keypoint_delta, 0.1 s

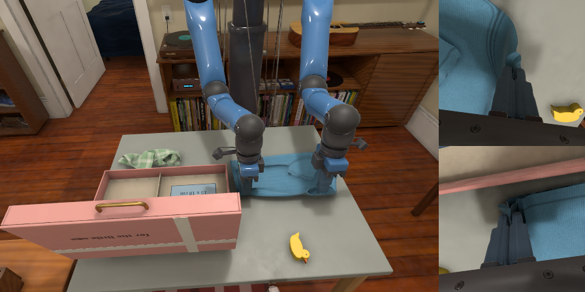R 71 631 485, 0 99 -13, -5 13 99, 5. L 293 591 464, 0 99 -13, 6 -13 -99, 4. Base. Camera 662, -1 68 74, 100 2 0

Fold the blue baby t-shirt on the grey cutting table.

R499499513502494480501499489 L498495526502494481502499489 B500500500
